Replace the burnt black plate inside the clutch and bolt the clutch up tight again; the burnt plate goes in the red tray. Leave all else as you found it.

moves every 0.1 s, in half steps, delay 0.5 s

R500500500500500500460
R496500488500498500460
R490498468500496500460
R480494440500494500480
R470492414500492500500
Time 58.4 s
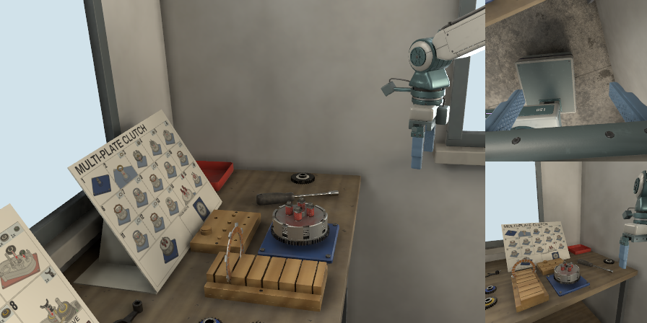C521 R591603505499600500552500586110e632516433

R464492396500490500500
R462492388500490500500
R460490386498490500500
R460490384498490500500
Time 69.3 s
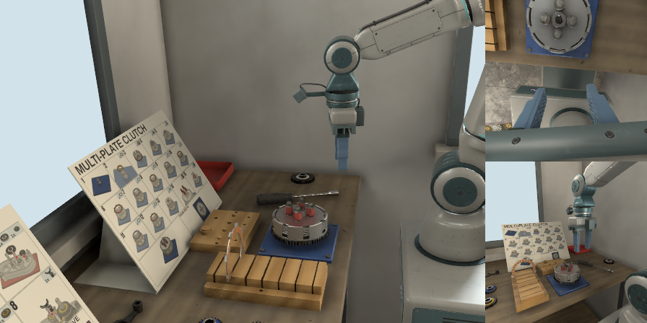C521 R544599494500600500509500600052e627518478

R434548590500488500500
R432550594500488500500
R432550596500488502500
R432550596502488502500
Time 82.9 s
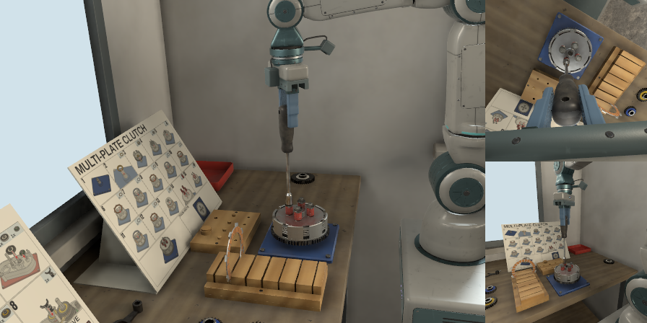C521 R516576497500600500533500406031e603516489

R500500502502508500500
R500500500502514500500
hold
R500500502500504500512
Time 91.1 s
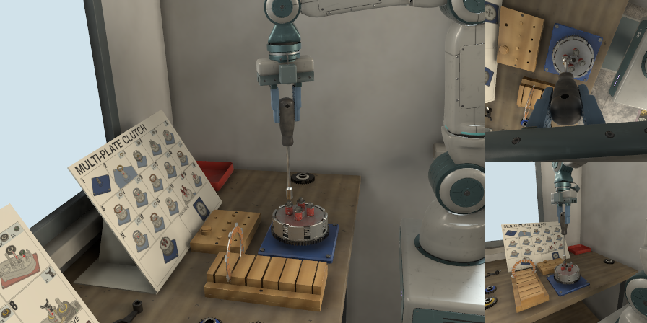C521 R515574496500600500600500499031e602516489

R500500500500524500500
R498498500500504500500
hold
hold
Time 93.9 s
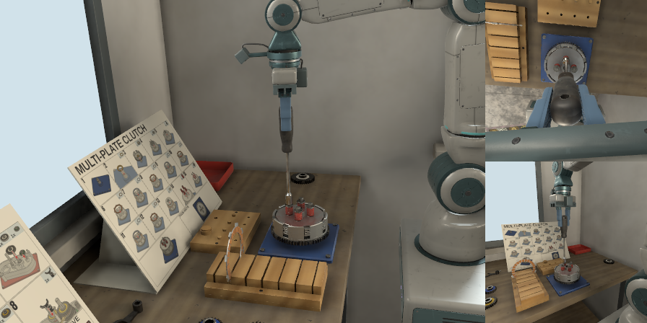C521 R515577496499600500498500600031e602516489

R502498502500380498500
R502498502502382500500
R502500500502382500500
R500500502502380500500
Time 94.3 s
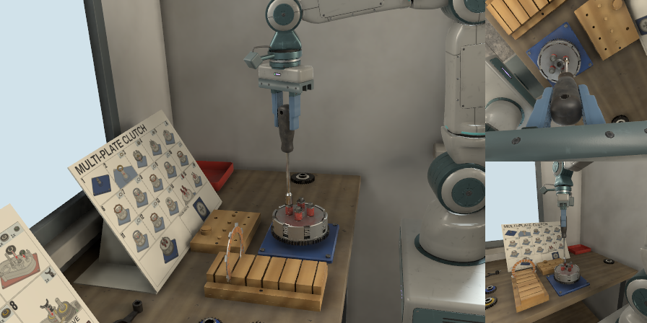C521 R515577496499600500421500562031e602516489

R500500502500380498500
R500500502500390500500
R500500500502430500500
hold
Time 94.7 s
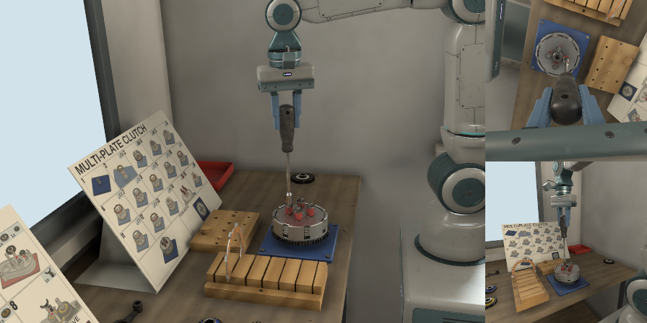C521 R515577496500600499402500478031e602516489

hold
hold
R500500502500506500500
R500498502502512500500
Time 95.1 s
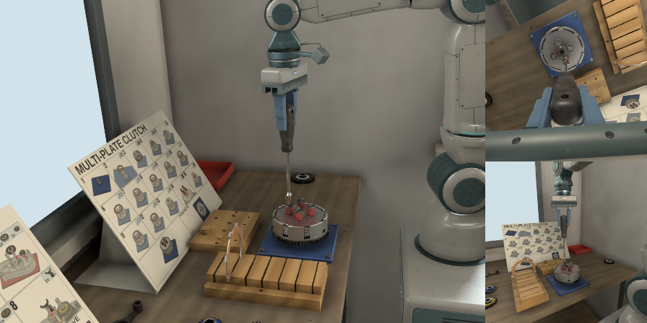C521 R515577496500600499449499414031e602516489

R500494502502510500500
R500490500
R500488502
R500486502
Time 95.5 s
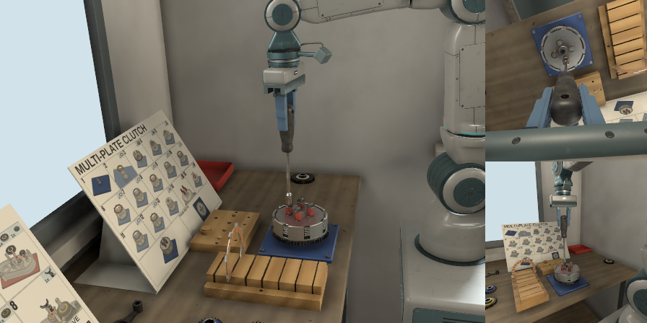C521 R515577496500600500453500412031e602516489

R500486500
R500488498500508502500
R502494498500548502500
R504498500500592500500
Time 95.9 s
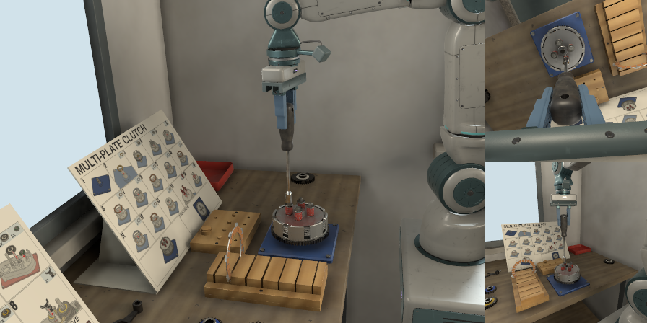C521 R515576496501600500448500415031e602516489

R506498500500614500500
R510498498500618500500
R514498496500618500500
R514500496500618500500
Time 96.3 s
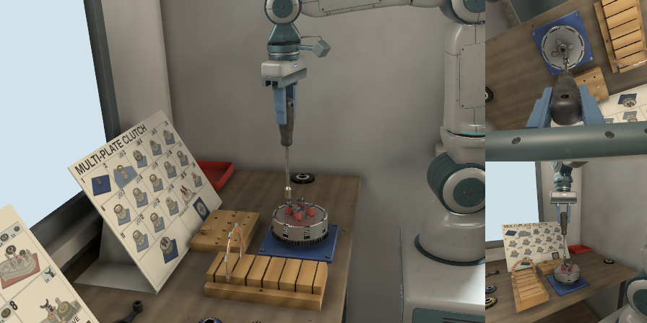C521 R515573496500600500442500418031e602516489

R514500496502618500500
R516500496502620500500
R518498496500620500500
R518498494500618500500
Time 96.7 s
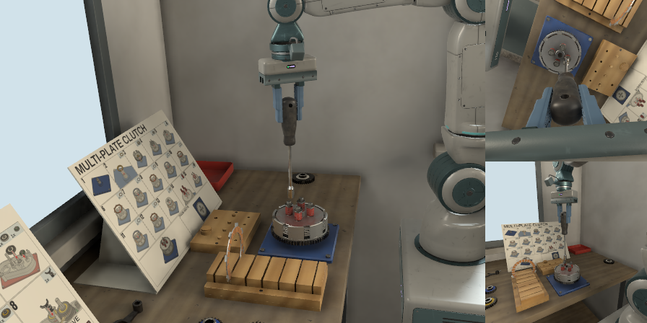C521 R517573496500600500401500488031e604515489

R518500496500618500500
R516500496500618500500
R516498496500618500500
R514498496500618500500
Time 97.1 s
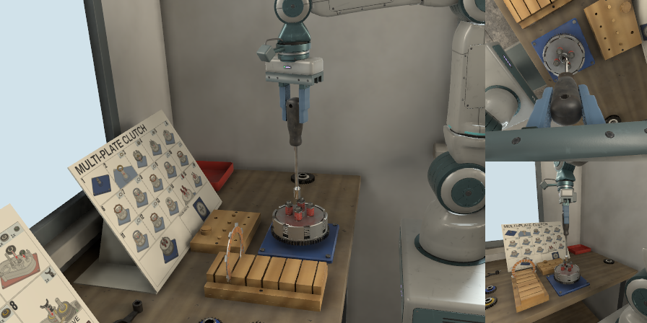C521 R520573495500600501428499569031e607515488

R512500496500620500500
R512500498500620500500
R508500498500618500500
R504502498500618500500
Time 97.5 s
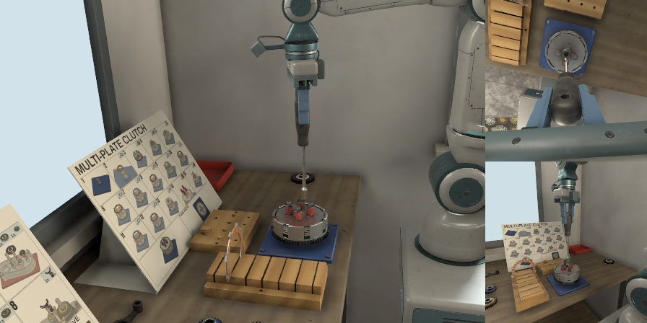C521 R524573494500600500508500600031e610516487

R502506500500618500500
R500506500502610500500
R500502500502570500500
R500500500500526500500
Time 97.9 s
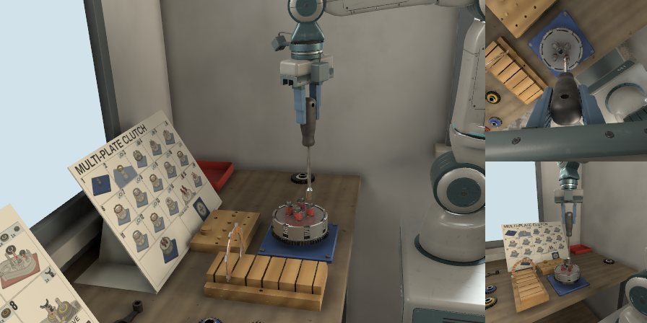C521 R526573493500600500582500557031e613516485

hold
hold
hold
R500502502
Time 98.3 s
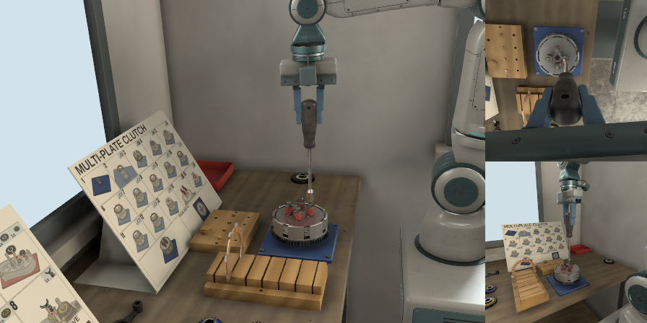C521 R527575493500600500598500479031e613516484

R502504504500498500500
R502506504
R500508502
R500510500
R500510500500492500500
R500506500500454500500
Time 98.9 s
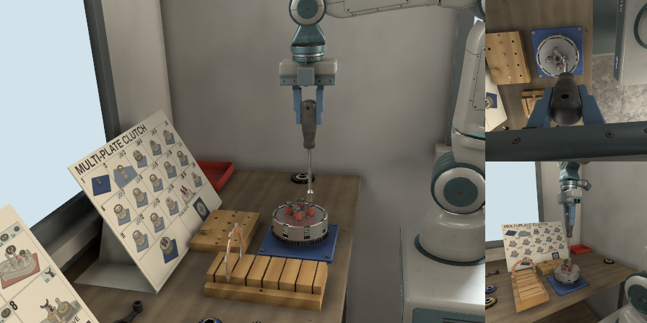C521 R527575493500600500597500475031e613516483

R500502500500414500500
R500500498500394500500
R500500498500390500500
R500500500498390498500
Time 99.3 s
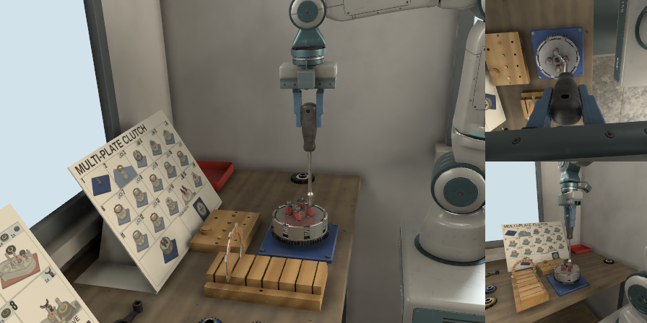C521 R527577493500600500597500475031e614516483

R500500500498390498500
R500500498498390498500
R502500498500390498500
R502500500500390498500
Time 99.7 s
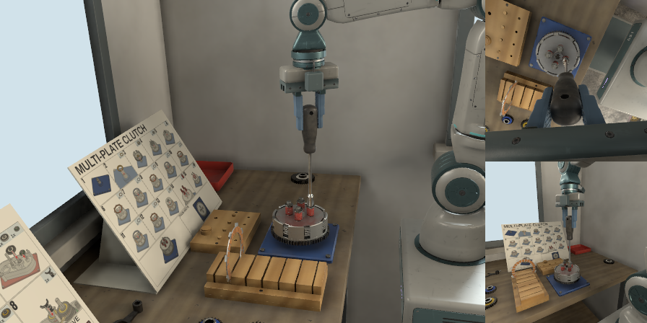C521 R527577493500600500596500528031e614516484

R502500500498390498500
R500500500500390498500
R500500500500390498500
R500500500500390498500
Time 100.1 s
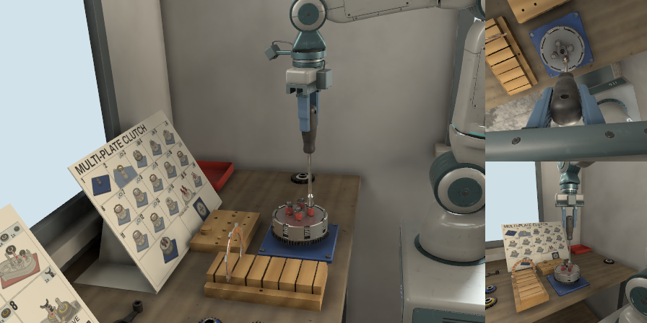C521 R527577493500600500545500589031e614516486

R502500500500390498500
R502500500500390498500
R502500500500390498500
R500500502500390498500
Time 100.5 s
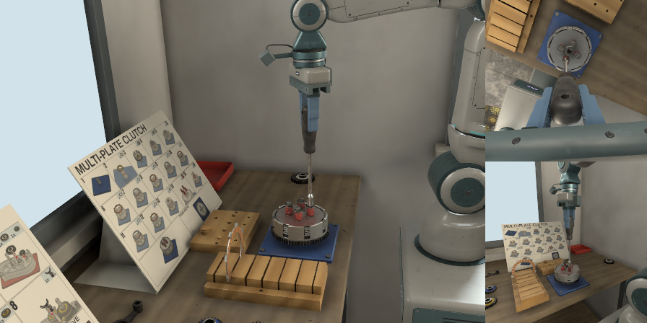C521 R527577493499600500465500594031e614516487

R500500502500390500500
R500500502500390500500
R500500500502390500500
R500498500502390500500e502500514
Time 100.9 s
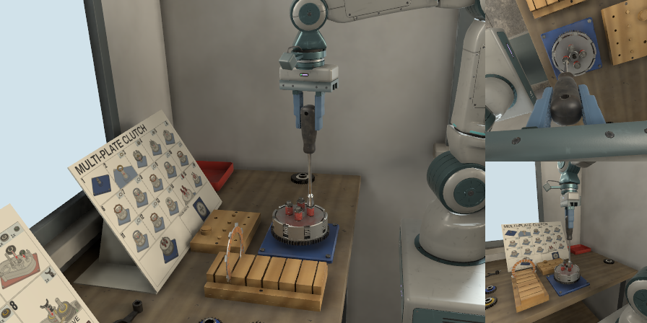C521 R527577493500600500408500538031e614516489

R500498502500398500500
R500498502500436500500
hold
R500500500502496502500
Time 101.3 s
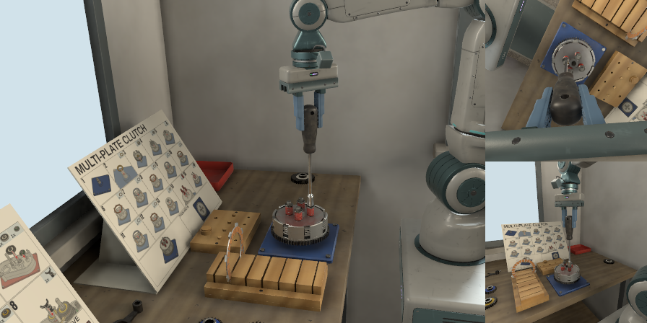C521 R527577493500600499409500458031e614516490

hold
hold
R498500500500508500500
R498498500500512500500
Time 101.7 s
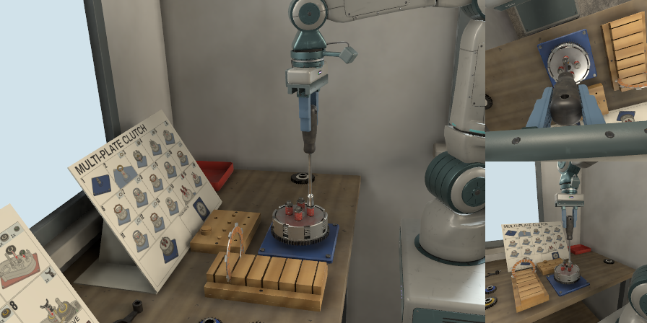C521 R527577493500600499456500410031e614516492

R500494500502510502500
R500490500
R500486502500500502500
R498486502
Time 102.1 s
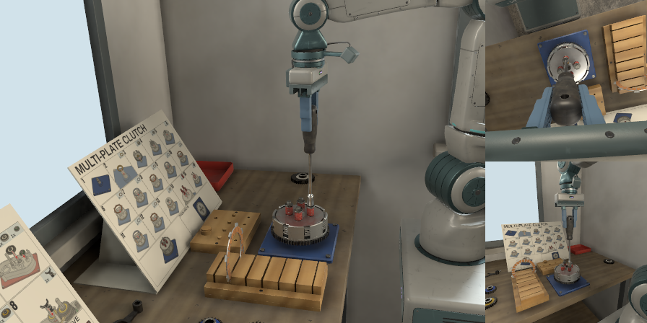C521 R527577493500600500457500410031e614516492

R500486500500500500500
R500488500500508500500
R500492500500548500500
R502496500500592500500
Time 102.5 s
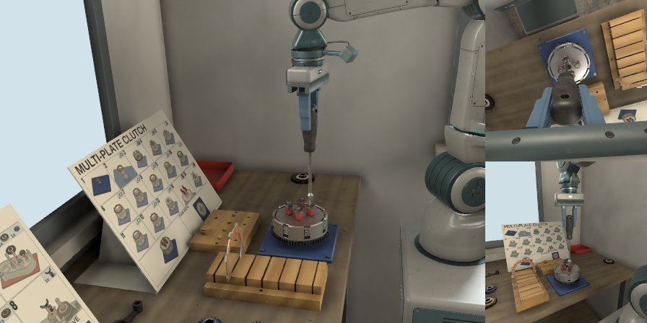C521 R527576493500600500451500413031e614516492

R500500500500612500500
R500500500500616500500
R500500500500616500500
R500500500500616500500
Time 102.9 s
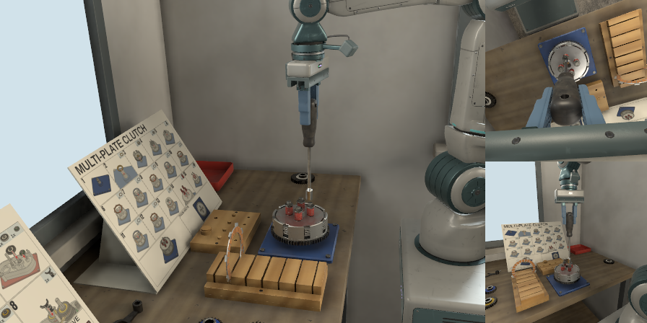C521 R527574493499600500450500414031e614516492

R500500500500616500500
R500500500500618498500
R502498502500618498500
R500498500502616500500
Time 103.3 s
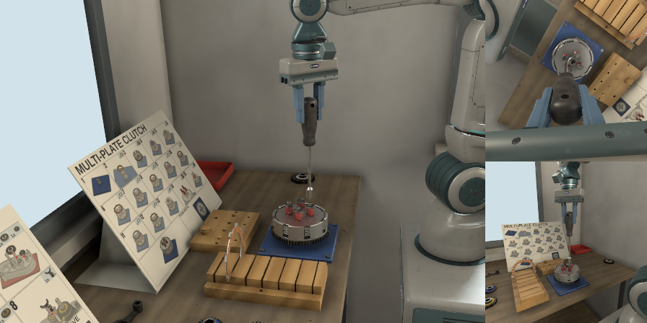C521 R527573493499600500404499472031e614516491

R500498500502616500500
R500500500500618500500
R500500500500618500500
R500500500500616500500
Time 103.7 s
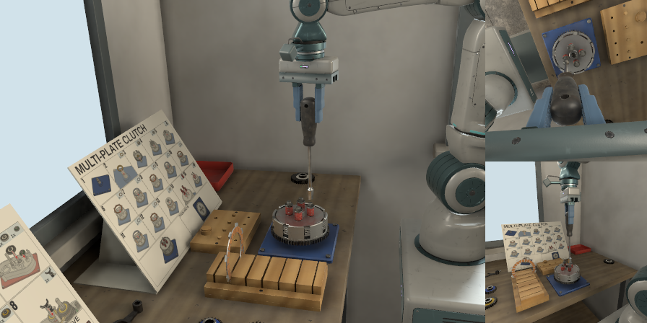C521 R527573493500600500417500556031e614516489

R500498500500616500500
R500500500502616500500
R500500500502616500500
R500498500500618502500
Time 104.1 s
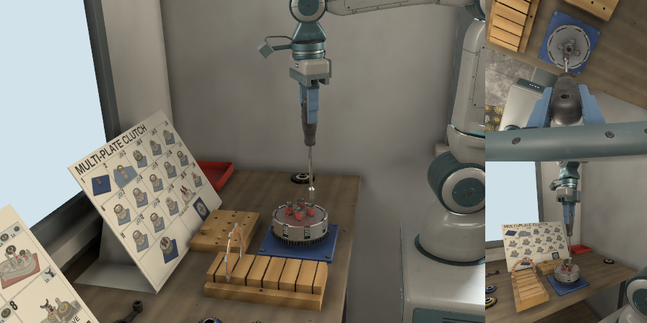C521 R527573493500600500489500599031e614516488

R500498502500618502500
R502500502500616500500
R500502500500616500500
R500502500500618500500
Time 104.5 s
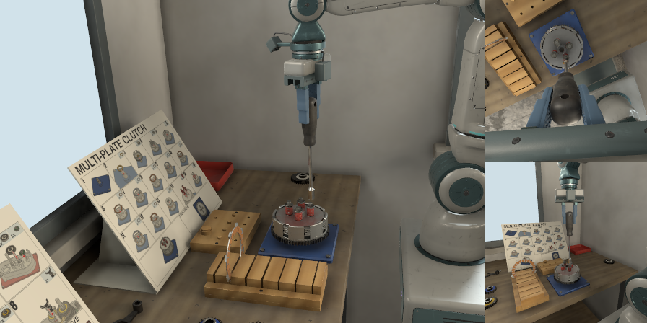C521 R527573493501600500569500572031e614516486

R500504500500618500500
R500504500502608500500
R500502500502568500500
R500500500500524500500
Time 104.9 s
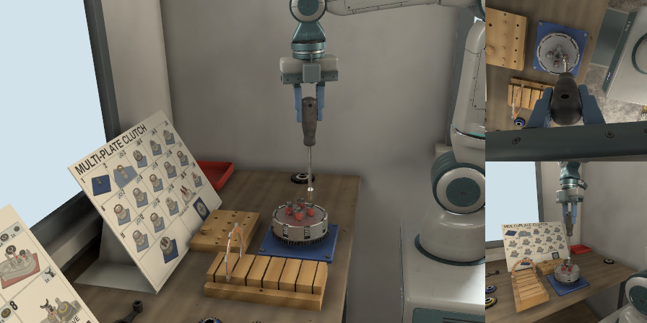C521 R527573493500600500600500494031e614516485

hold
R500498500500500500500
hold
R502500500
